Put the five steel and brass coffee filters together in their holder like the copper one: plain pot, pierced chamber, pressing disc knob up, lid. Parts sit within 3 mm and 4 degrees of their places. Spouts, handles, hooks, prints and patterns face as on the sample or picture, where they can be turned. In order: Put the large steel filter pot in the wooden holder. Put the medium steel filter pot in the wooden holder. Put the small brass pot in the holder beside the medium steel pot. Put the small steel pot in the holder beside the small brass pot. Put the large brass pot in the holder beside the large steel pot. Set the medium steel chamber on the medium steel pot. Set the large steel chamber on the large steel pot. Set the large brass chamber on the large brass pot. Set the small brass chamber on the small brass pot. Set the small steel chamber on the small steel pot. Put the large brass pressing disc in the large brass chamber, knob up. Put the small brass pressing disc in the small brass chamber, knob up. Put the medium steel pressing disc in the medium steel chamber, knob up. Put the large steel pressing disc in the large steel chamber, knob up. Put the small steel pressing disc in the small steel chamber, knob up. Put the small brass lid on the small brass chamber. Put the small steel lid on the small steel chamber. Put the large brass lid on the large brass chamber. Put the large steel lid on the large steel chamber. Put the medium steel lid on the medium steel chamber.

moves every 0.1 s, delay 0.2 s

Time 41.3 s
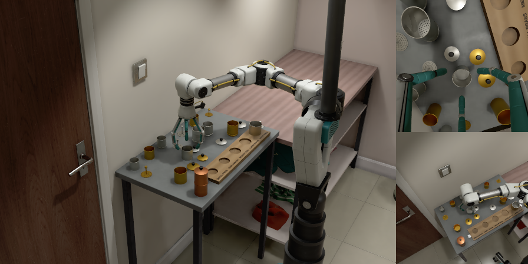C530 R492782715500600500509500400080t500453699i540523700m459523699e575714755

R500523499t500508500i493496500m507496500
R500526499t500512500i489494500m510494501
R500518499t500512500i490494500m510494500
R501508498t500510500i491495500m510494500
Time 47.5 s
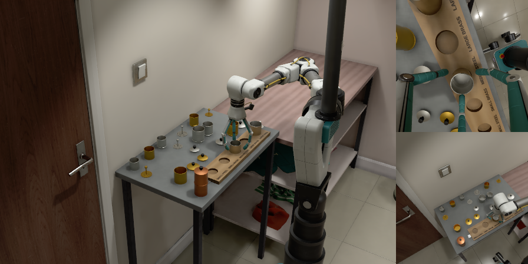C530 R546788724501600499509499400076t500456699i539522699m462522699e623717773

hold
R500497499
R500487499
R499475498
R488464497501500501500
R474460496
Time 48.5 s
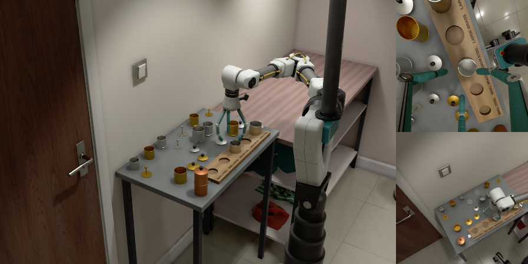C530 R534775723499600501509501400076t500455699i539523699m462522699e611711771

R428501492502500503500
R429503492502500504500
R429503492502500504500
R429504491502500504500e448501472
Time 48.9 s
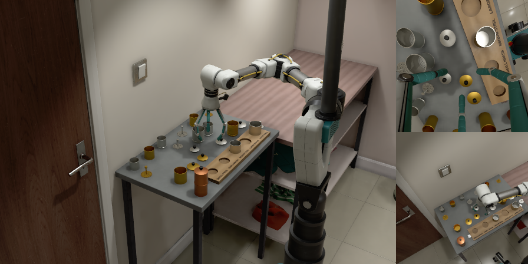C530 R510775721497600502508503400076t500455699i539523699m462522699e591711765

R429504492502500504500
R429505492503500504500
R429505492
R429506492503500504500
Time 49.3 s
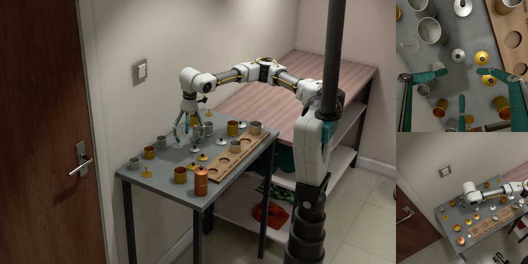C530 R486776719494600504508505400076t500455699i539523699m462522699e573711754

R430506492502500504500
R432507492502500504500
R442509493502500503500
R455510494502500503500e470502459
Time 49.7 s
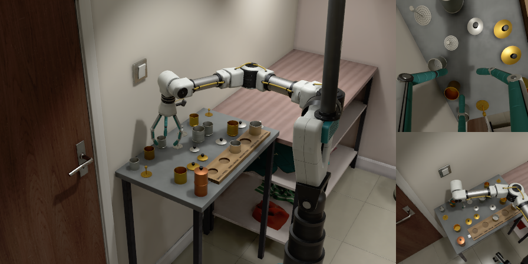C530 R462779716491599506508507401076t500455699i539523699m462522699e557712739

R472508496
hold
hold
hold
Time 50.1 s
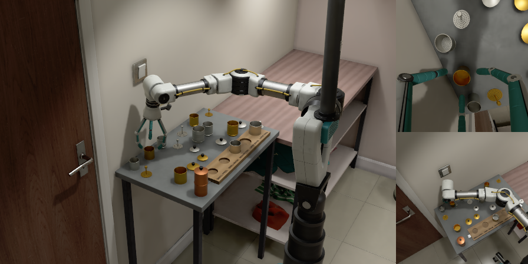C530 R450782715489599507508508401076t500455699i539523699m462522699e549713728

hold
R501499499
R501506499t500505500i496497500m504498500
R500520499t500510500i491495500m509495500
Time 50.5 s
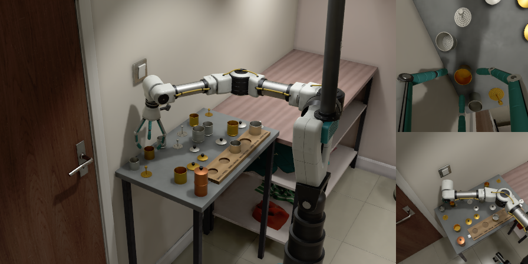C530 R450782715488599507508508401076t500455699i539523699m462522699e549713728

R500529499t500511500i490494500m510494500
R500526498t500511500i490494500m510494500
R501515498t500502500i496498499m504498499
R501506498t500514497i481489495m518490495
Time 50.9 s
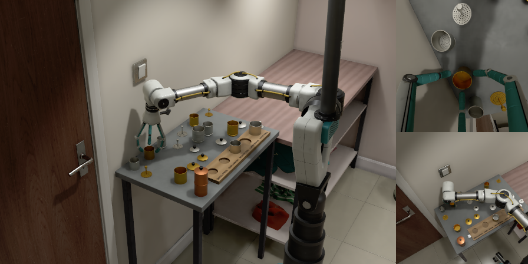C530 R450789715489599507508508401052t500468699i529516699m472516699e549717728

Rt500502501i497499501m502499501
Rt500501501i499499501m501500501
Rt500515496i481489494m519488494
Rt500530489i463478483m538478483
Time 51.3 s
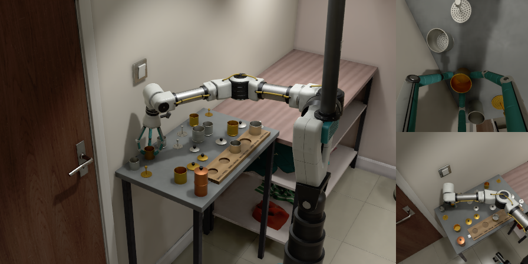C530 R450791715488599507508508401045t500470700i524514700m475515699e549718728

Rt500532488i461477481m540476481
Rt500528490i464479484m537477483
R502499498t500526492i465479485m536477484
R511497497t500525492m535477484
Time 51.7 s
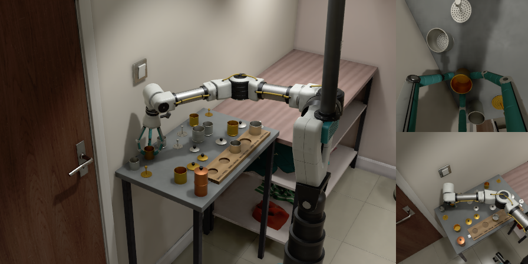C530 R450791715488599507508508401040t500474698i522514698m477515699e549718728

R523494496500500499500i465480485m536477484
R538490494499500499500e523497533
R550487493498500498500e531495540
R559486491497500498500e536495543
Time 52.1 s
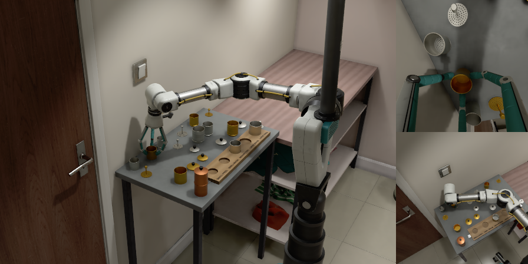C530 R455790714489599507508508401040t500473698i522514698m477515699e553718733

R564485490497500497500
R566485489497500497500
R567485489498500496500
R567485489497500496500
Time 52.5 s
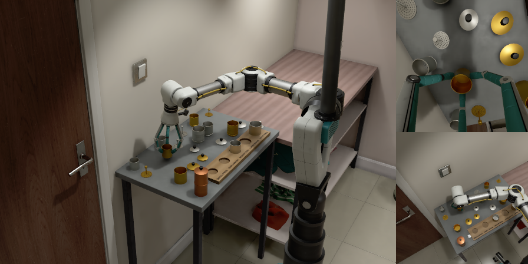C530 R475786712490599505508505400040t500473698i522514698m477515699e566716748

R566486489497500496500
R566486490497500496500m536476483e538494526
R566487489e540493525
R567488489498500496500
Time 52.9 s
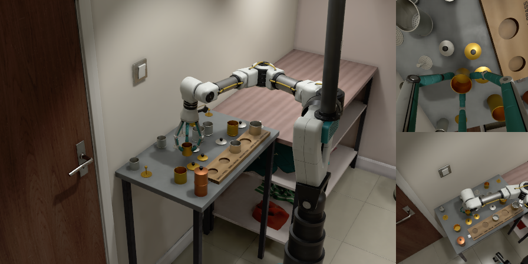C530 R497781709494600502508502400040t500473698i522514698m477514699e578715758

R567490489498500496500t500526492i464480484
R565495489497500496500
R561501490497500496500
R547511492
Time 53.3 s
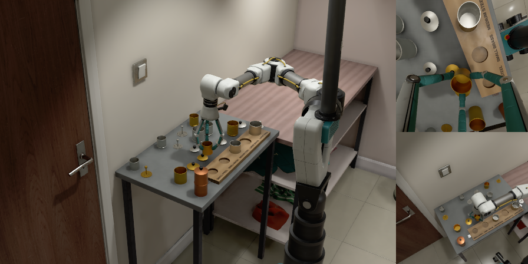C530 R519778706497600500508500400040t500473698i522514698m477514699e591714765

R531520494
R514519496
hold
hold
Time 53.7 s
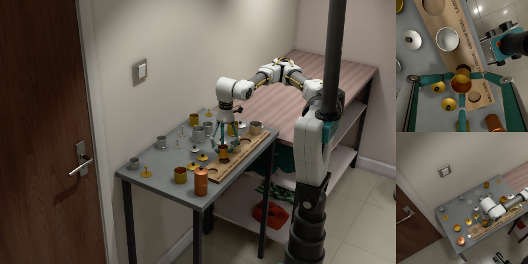C530 R532783704499600498508498400040t500473698i522514698m477514699e599717768

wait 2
R500500499
R501502499500500499500
R501505499
R501506499m537476482
